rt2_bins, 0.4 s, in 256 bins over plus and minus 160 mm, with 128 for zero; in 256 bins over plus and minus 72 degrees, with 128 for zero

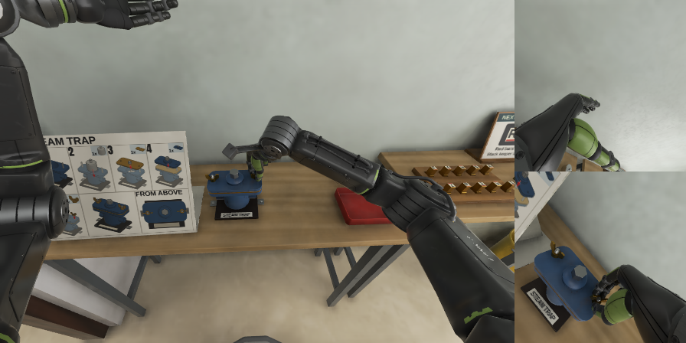R 541 -15 133, -1 0 -100, 95 30 -1, 9, tips 15 33 124, 24 56 126, 6 58 125, -10 40 62, -21 40 56. L 543 128 564, 24 -97 11, -96 -22 17, 96, tips 15 12 123, 21 -106 124, 4 -106 125, -13 -107 122, -28 -104 102. Base. Head -2 43. Camera 107 -2 555, 73 -3 -68, -4 -100 0

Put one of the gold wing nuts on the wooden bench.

0 128 128 139 128 127 131 255 128 128 128 128 128 128 128 128 128 128 128 126 128 128 126 128 128 128 128 128 128 0 128 128 128 128 128 128 128 128 128 128 128 128 128 128 128 128 128 128 128 128
